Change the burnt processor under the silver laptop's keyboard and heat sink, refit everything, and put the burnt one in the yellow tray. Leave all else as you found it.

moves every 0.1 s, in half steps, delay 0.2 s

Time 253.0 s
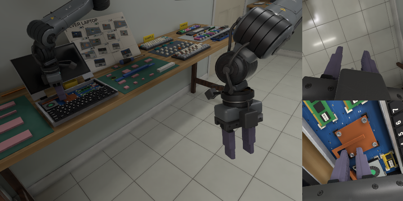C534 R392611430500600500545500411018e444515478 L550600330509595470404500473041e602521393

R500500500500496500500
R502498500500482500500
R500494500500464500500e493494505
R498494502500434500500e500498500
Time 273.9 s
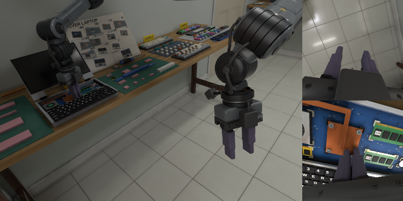C534 R408611431500600500546500589008e431516495 L550600330509595470404500473041e602521393

R504500497498604500500
R502500496498604500500
R502500496498606498500
R502500496498606498500
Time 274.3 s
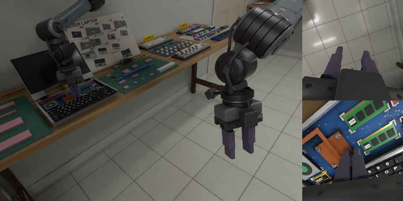C534 R408611431499600500596500528008e432519495 L550600330509595470404500473041e602520393

R502500496500604500500
R501500496500604500500
R501500496498604500500
R501500496498596500510
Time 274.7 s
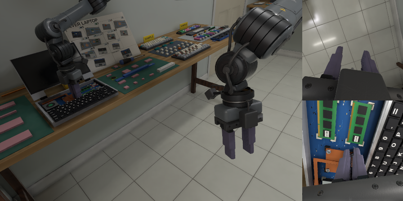C534 R408611431500600501586500449008e433522496 L550600330509595470404500473041e602521393

R501498496500560500507
R500498498500520500500
hold
hold
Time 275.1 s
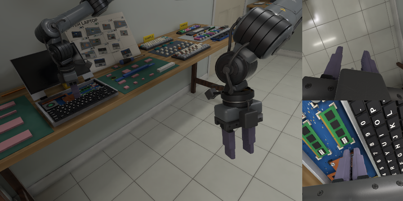C534 R409611431500600501545501411009e434524495 L550600330509595470404500473041e602520393

hold
R500502500500492500500
R500502500500456500500
R500500500500416500500
